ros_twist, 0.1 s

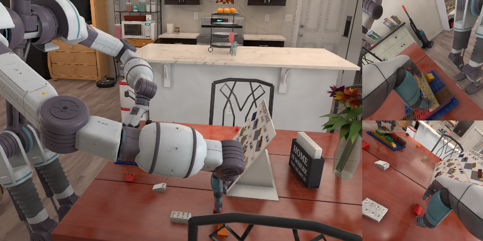R 800 -94 826, 0 -1 -100, -12 99 -1, 36, tips 21 19 153, 21 97 154, 8 54 93. L 354 198 853, -2 1 -100, 2 100 1, 50, tips 22 -10 153, 21 -106 154, 9 -54 93. Base. Camera 905 -961 1452, -25 90 -36, 96 27 1

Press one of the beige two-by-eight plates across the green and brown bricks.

right_twist: {linear: {x: 0.000, y: 0.000, z: 0.000}, angular: {x: 0.00, y: 0.00, z: 0.00}}
right_gripper: {position: 0.036}
right_thumb: {thumb_x: 0.000, thumb_y: 0.000, thumb_z: 0.000}
right_index: {index_x: 0.000, index_y: 0.000, index_z: 0.000}
right_middle: {middle_x: 0.000, middle_y: 0.000, middle_z: 0.000}
left_twist: {linear: {x: 0.000, y: 0.000, z: 0.000}, angular: {x: -0.03, y: -0.02, z: 0.25}}
left_gripper: {position: 0.050}
left_thumb: {thumb_x: 0.000, thumb_y: 0.000, thumb_z: 0.000}
left_index: {index_x: 0.000, index_y: 0.000, index_z: 0.000}
left_middle: {middle_x: 0.000, middle_y: 0.000, middle_z: 0.000}
cmd_vel: {linear: {x: 0.000, y: 0.000}, angular: {z: 0.00}}
